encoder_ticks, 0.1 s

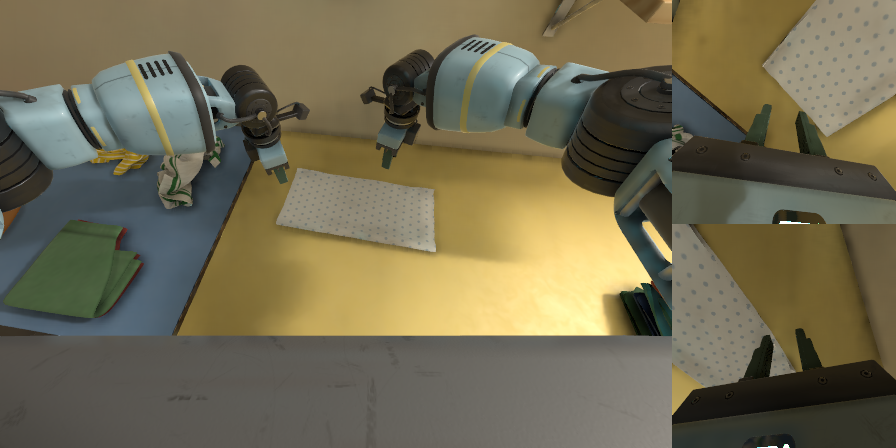R joints 118 13 -109 55 -84 71 -19, 666 -135 67, 10 -3 -99, 87 -48 10, 33. L joints 116 26 -101 81 -98 71 -12, 613 133 75, 18 -3 -98, -92 -36 -15, 35. Torso joints 388. Base. Head 0 58. Camera 190 0 516, 53 0 -85, 0 -100 0
3396,2197,808,2673,1092,2858,1827,33,3370,2339,904,2964,935,2859,1916,35,388,0,0,2048,2048,2708

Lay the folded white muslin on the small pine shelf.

3393,2185,812,2660,1103,2870,1921,34,3373,2345,906,3032,916,2866,2059,35,388,0,0,2048,2048,2707
